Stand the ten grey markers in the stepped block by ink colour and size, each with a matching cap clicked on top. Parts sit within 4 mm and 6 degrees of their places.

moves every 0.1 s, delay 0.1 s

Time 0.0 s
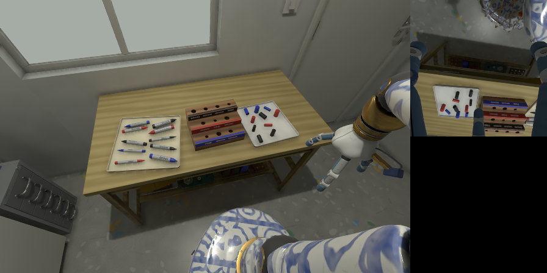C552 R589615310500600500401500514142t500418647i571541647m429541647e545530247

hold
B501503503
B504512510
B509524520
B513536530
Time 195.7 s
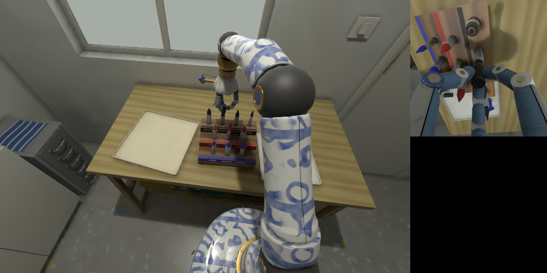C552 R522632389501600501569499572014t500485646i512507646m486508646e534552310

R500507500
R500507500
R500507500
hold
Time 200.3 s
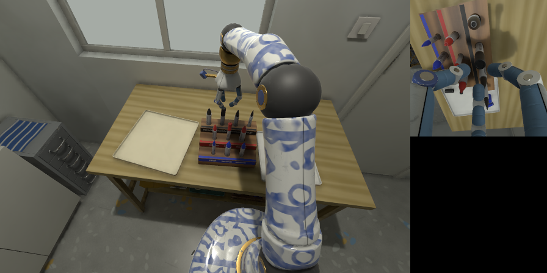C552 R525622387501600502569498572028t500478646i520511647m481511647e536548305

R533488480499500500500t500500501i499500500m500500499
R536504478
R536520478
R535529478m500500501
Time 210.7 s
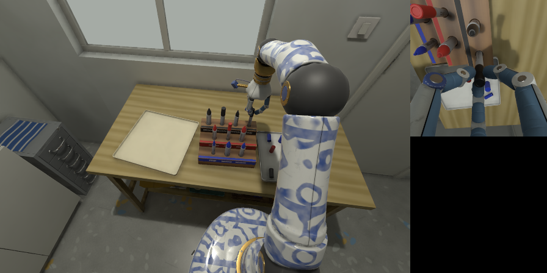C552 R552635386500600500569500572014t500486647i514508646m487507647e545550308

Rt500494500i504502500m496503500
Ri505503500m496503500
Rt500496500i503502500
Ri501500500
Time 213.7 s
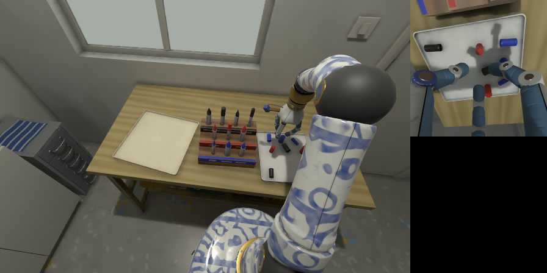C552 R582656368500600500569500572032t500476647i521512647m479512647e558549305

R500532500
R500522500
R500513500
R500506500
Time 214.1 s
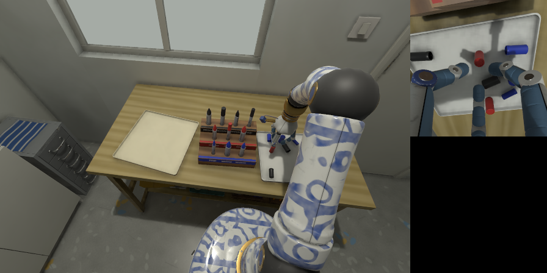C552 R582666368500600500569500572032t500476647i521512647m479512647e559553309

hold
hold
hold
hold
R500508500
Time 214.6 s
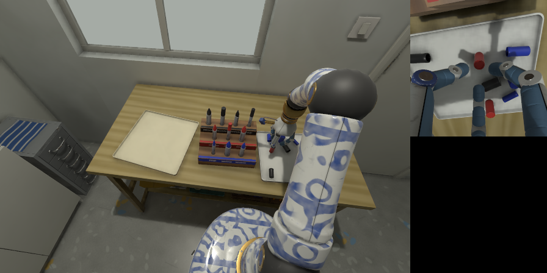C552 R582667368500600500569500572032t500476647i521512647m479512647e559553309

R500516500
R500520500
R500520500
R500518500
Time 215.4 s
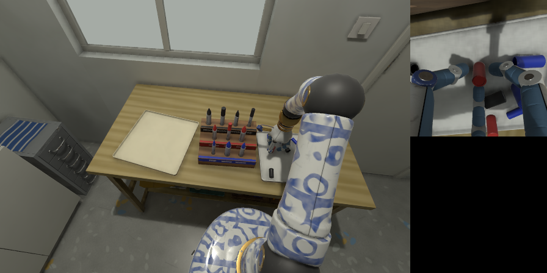C552 R582678368500600500569500572032t500476647i521512647m479512647e561558314

Rt500503500i497498500m503498500
Rt500506500i495497500m505497500
Ri495497500
Rt500506500i495497500m505497500
Rt500506500i495497500m505497500
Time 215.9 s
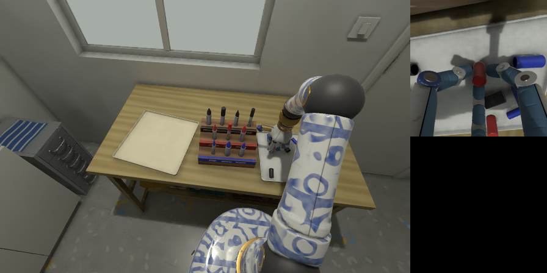C552 R582678368500600500569500572020t500482647i516509647m484509647e560558314

Rt500506500i495497500m505497500
Rt500501499i498499499m502499499
Rt500504497i493496496m506496496
Rt500508495i489494493m511493493
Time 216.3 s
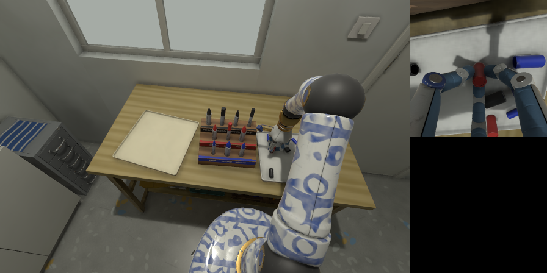C552 R582678368500600500569500572016t500485647i514508647m486508647e560558314

Rt500511495i486492492m513492492
Ri487493493m513493493
hold
hold
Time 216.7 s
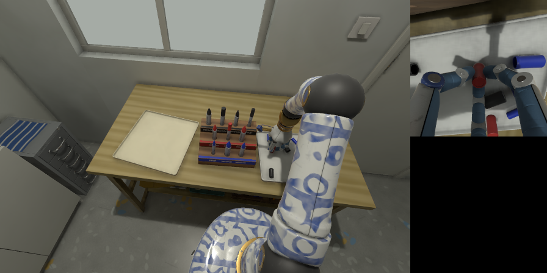C552 R582678368500600500569500572014t500486646i513508646m487508646e560558314

hold
R500495500
R500488500
R500477500
R500468500500501500500
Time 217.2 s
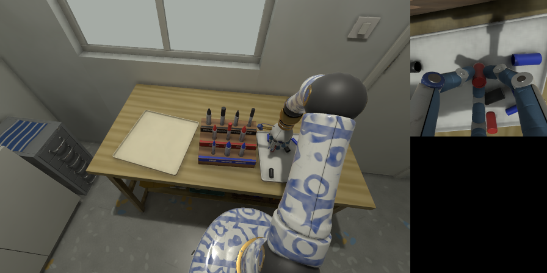C552 R582673368500600500569500572014t500486646i513508646m487508646e560556312

R500459500500502500500
R499455500499503500500
R497454500499504500500
R494455500500504500500
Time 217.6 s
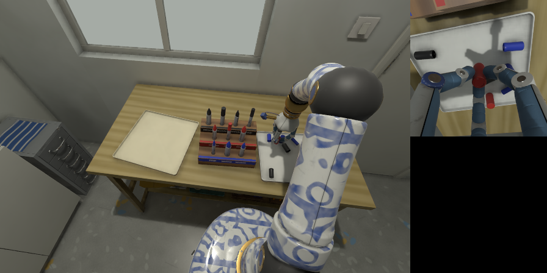C552 R581655368500600500572500569014t500486646i513508646m487508646e557549305

R485455501500504500500
R475455502499504500500
R465459503499503500500
R459462503500503500500
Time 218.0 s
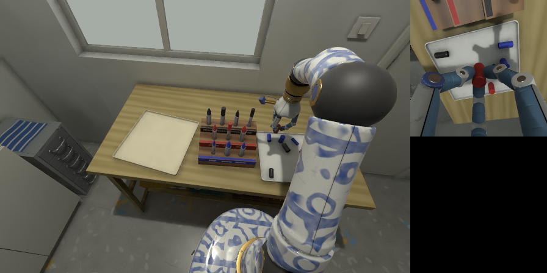C552 R572637369500600500576500565014t500486646i513508646m487508646e551542298

R456466502500503501500
R454470503499503501500
R450478504499504500500
R448487504500504500500
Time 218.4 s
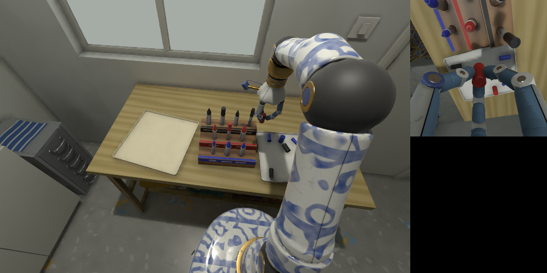C552 R553625371500600500579500561014t500486646i513508646m487508646e544540293

R446494503500504501500
R447498503500504501500
R446503504500504500500
R448507504500504500500
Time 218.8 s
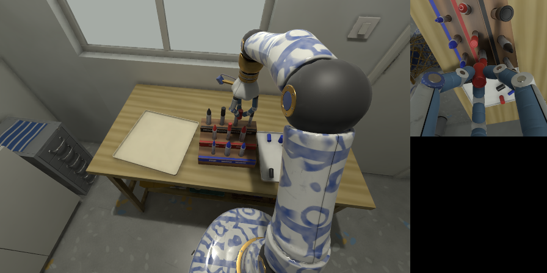C552 R530624372500600500582500557014t500486646i513508646m487508646e537540294

R454513503500504500500
R463516502500504501500
R476515501i488492493
R488510501
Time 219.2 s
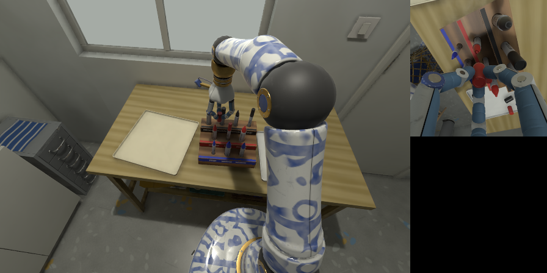C552 R515630374500600500585500552014t500486646i513508646m487508646e531543298

R496505501500501500500
hold
R500500500
hold
R500500500
R499503500
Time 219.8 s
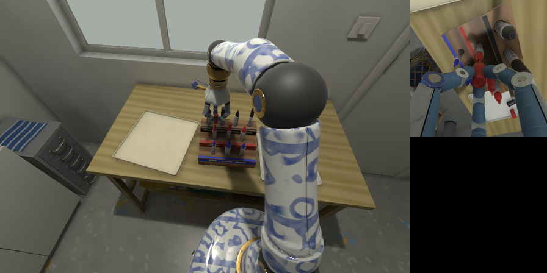C552 R513631374500600500586500551014t500486646i514507646m487508646e530544299

R499507501500500501500
R499510501
R499511501m511492494
R499512500
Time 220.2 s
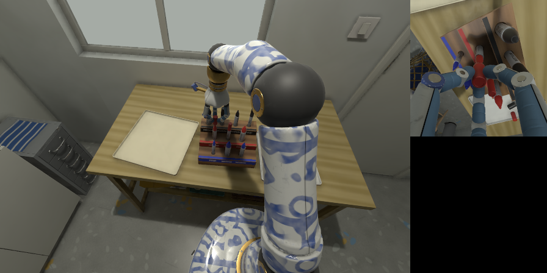C552 R513635374499600500586501551014t500486646i514507646m487508646e530545300

R500512500
R500510500
R500509500499501500500
R500508500
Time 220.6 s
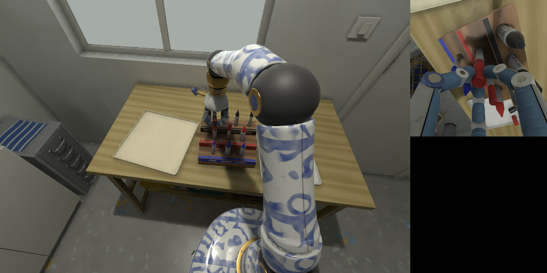C552 R513640374499600499586501551014t500485646i514507646m487507646e530546302

R500508500500500500500
R501507500
R500507499
R500507500
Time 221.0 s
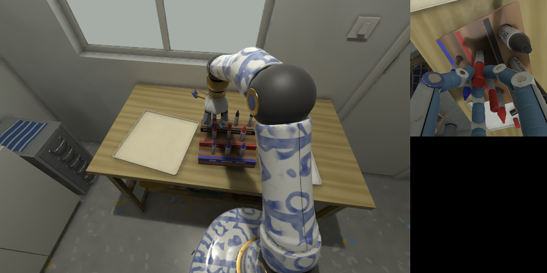C552 R513643374499600499586501551014t500485646i514507646m487507646e529547303

R500506500
hold
R500503500
hold
hold
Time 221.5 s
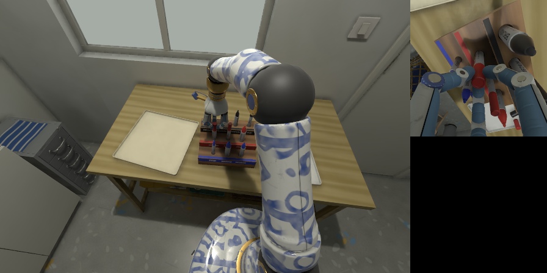C552 R513644374499600499586501551015t500485647i514508647m486508647e529547303

R500502500t500505498i494496497m506497497
Rt500501500i499500500m501500500
R500501500t500499500i501500500m499500500
R500500500t500498500i501501500m499500500
R500499500t500498500i502501500m498501500
R500498500t500497500i502501500m498501500
Rt500494500i505503500m495503500
Rt500495500i504502500
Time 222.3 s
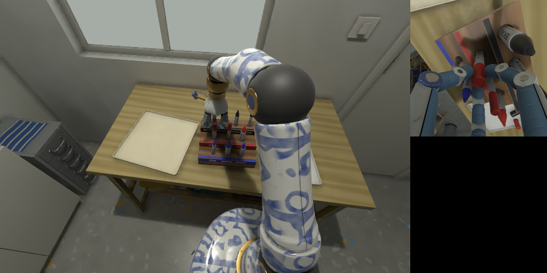C552 R513643374499600499586501551025t500479647i518510647m482510647e529547303

Rm497502500
hold
R500499500
R500495500
R500491500
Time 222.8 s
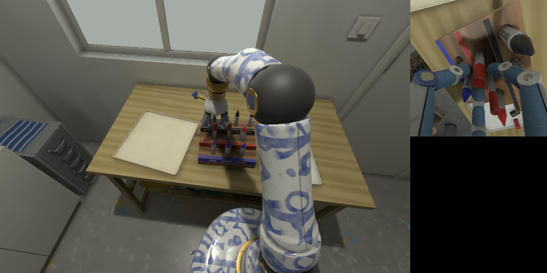C552 R513642374499600499586501551029t500477647i520511647m480511647e529547303

R500485500
R500480499
R500474499
R501470500500501500500
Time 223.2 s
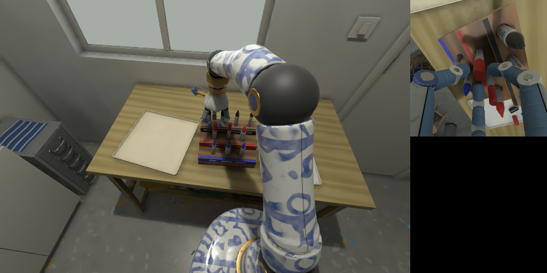C552 R513635374499600499586501551029t500477647i520511647m480511647e530545300

R502469500500502500500
R504473500500503500500t500498500i502501500m498501500
R512482501500503500500t500496500i503502500m497502500
R522491503500503500500t500497500
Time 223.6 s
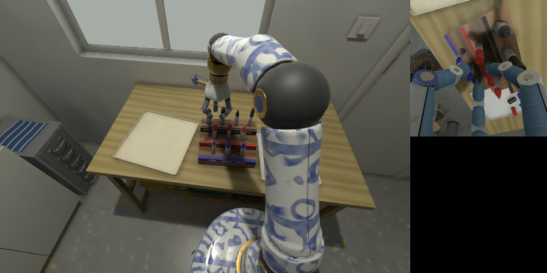C552 R515624374499600500588501548032t500476647i521512647m479512647e532543297

R535497504499503500500
R545499505499503500500
R551500506500504500500
R553501506500504499500
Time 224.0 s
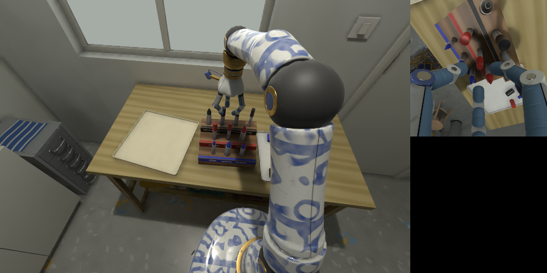C552 R529623376499600499590501544036t500474647i523513647m477513647e537542298

R553501506500503499500
R553503506500503500500
R553509506501503500500
R551516506501503499500
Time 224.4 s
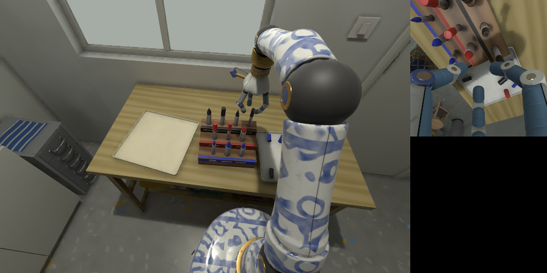C552 R551624378499600499592501540036t500474647i523513647m477513647e544544301

R548524506500503499500
R546529506500503499500
R545533505500503500500
R543534505501503500500
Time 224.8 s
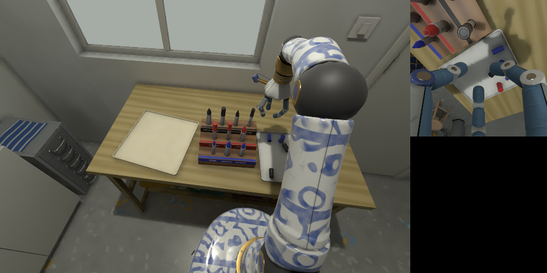C552 R571634380499600499593501536036t500474647i523513647m477513647e551549307

R542534505501503499500
R541535504501503499500
R537537504501503499500
R532540503501503500500
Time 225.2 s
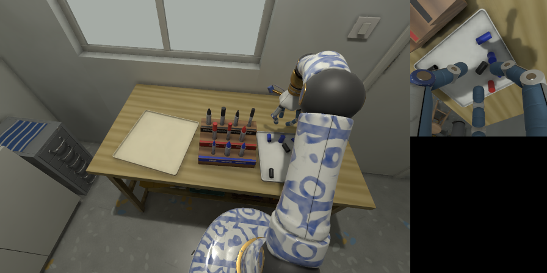C552 R589649382500600500595500532036t500474647i523513647m477513647e560558314

R521537503500503500500
R511532501500503499500
R503521500
R500513499
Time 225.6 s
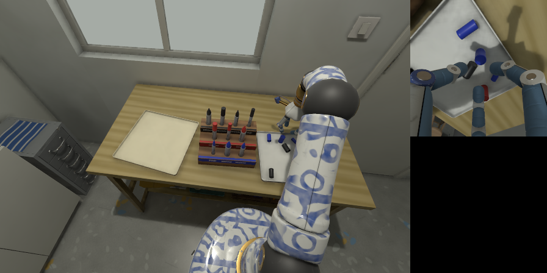C552 R596663383500600500596500528036t500474647i523513647m477513647e563565319

R500506500
hold
hold
hold
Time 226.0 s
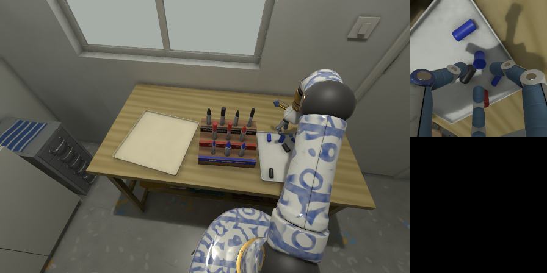C552 R596666383500600500596500528036t500474647i523513647m477513647e563565319

R500507500
R500516500
R500520500
R500519499
R500517499
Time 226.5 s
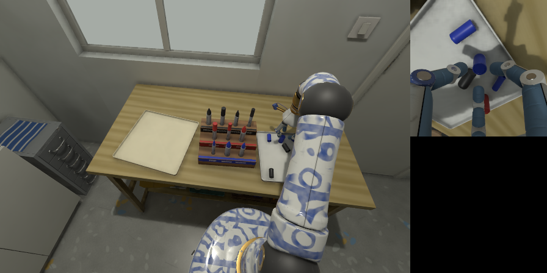C552 R596672383500600500596500528036t500474647i523513647m477513647e564569321

R500515500
R500508501
R500503500
hold
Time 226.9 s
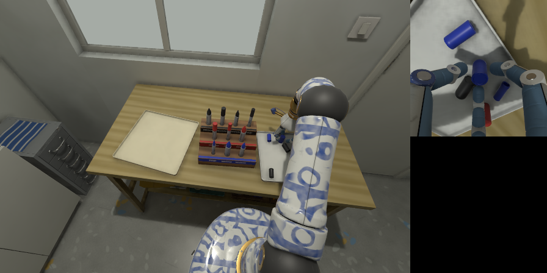C552 R596677383500600500596500528036t500474647i523513647m477513647e565571322

Rt500506500i495498500m505497500
R500499500
Rt500506500i495497500
Rt500506500i496497500m505497500
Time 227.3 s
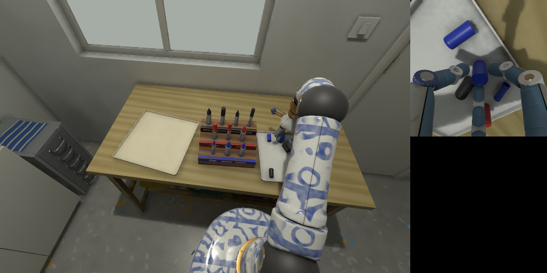C552 R596677383500600500596500528026t500480647i518511647m482511647e565571322

Rt500506500i496497500m505497500
Rt500506500i495497500m505497500
Rt500502499i498499499m501499499
Rt500505497i494496496m506497496
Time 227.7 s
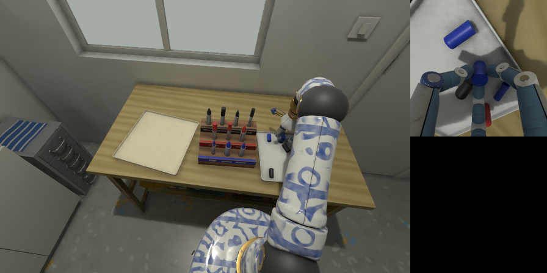C552 R596677383500600500596500528020t500483648i517510648m484509648e565570322

Rt500509495i489493494m511494494
Rt500511495i486491493m513492493
Ri487492493
Rm512493494
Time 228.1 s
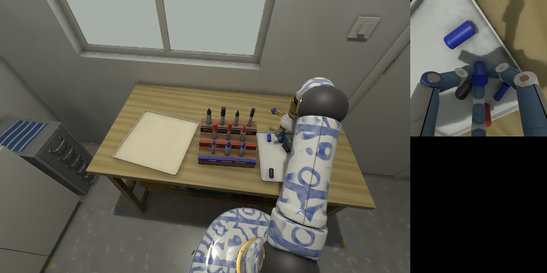C552 R596677383500600500596500528018t500484647i516509647m485508646e565571322

Rt500507497i491494496m508495496
hold
hold
R500495500500501500500i491494495
